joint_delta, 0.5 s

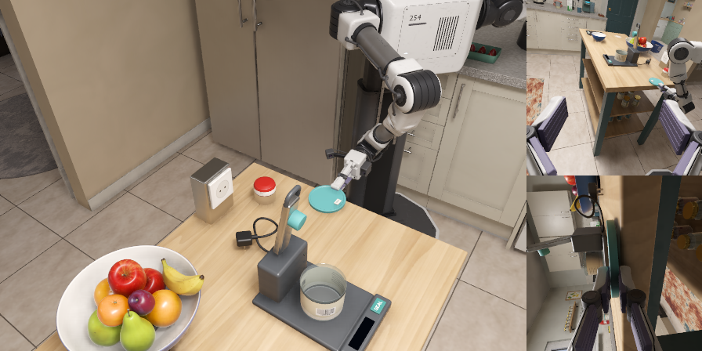R joints 87 -10 124 -122 -105 121, 432 -359 10, 70 -70 -12, -8 8 -99, 9. L joints 169 72 105 16 -51 86, 514 366 352, 40 -90 -14, -89 -42 16, 96. Torso joints 754. Camera 1371 -692 868, -77 10 -63, 16 99 -4

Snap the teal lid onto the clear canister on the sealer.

R606545502425534406492 L499499500502500499500
